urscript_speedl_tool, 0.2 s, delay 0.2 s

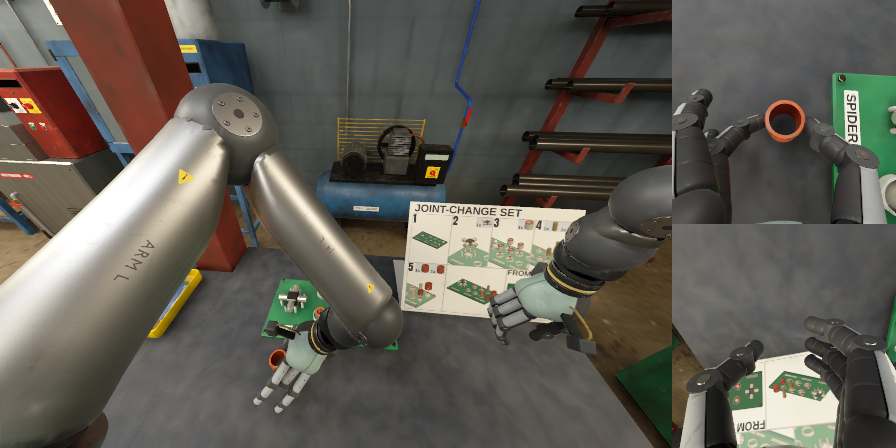R 356 430 220, 0 100 0, -97 0 23, 42, tips 0 -30 145, 23 29 147, 0 29 146, -23 29 147. L -121 535 208, -62 78 4, 11 3 99, 33, tips 0 27 144, 23 -78 145, 0 -24 146, -23 -78 145. Base. Head 6 37. Camera 561, 0 61 79, 100 0 0

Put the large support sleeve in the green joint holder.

speedl(in_tool([-0.001, 0.002, 0.000, 0.00, 0.00, 0.00]), a=5) # right
rq_move(169) # right
set_thumb([0.000, 0.000, 0.000]) # right
set_index([0.000, 0.000, 0.000]) # right
set_middle([0.000, 0.000, 0.000]) # right
set_ring([0.000, 0.000, 0.000]) # right
speedl(in_tool([-0.001, 0.004, 0.000, 0.00, 0.00, 0.00]), a=5) # left
rq_move(219) # left
set_thumb([0.000, 0.000, 0.000]) # left
set_index([0.000, 0.000, 0.000]) # left
set_middle([0.000, 0.000, 0.000]) # left
set_ring([0.000, 0.000, 0.000]) # left
set_base([0.000, 0.000, 0.00])
set_head([0.00, 0.00])
